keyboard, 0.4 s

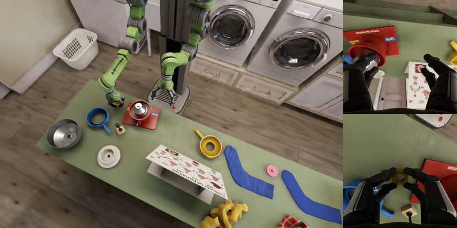R -346 1026 564, 0 100 0, 100 0 1, 14, tips 19 -14 145, 18 15 145, -18 14 145, -18 -14 145. L -25 893 526, -14 90 -40, 94 0 -34, 104, tips 18 60 146, 18 -60 146, -18 -60 147, -18 60 147. Base. Camera 1080, 3 90 43, 100 -3 0

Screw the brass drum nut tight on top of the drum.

R> d13 r40 s9 q16 x14 thumb 0 8 -6 index 0 -11 -10 middle 0 -11 -11 ring 0 11 -10 L> a68 f29 w18 k12 e1 j4
